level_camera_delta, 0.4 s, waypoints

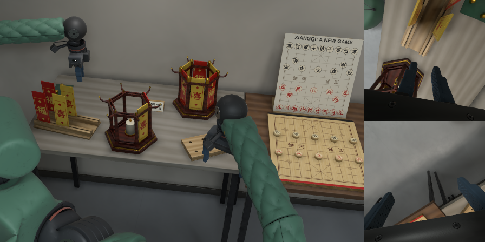R 168 957 982, 0 100 0, -86 0 51, 110. L -358 1006 1509, 0 100 -1, 2 1 100, 26. Base. Camera 1256, 3 63 78, 100 -4 0

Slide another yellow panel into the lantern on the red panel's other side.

R499499500500500500500 L433529531501527500500 B500500500
